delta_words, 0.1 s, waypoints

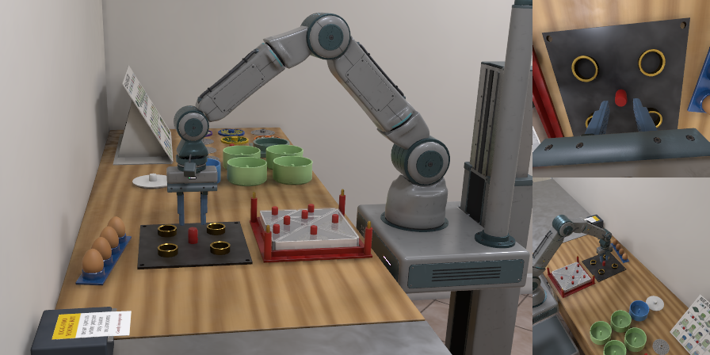R -158 547 1429, 0 100 0, -99 0 -15, 38. Base. Camera 609, 1 30 96, 100 -2 0

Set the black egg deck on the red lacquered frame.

R down 12 cw 1 B500500500
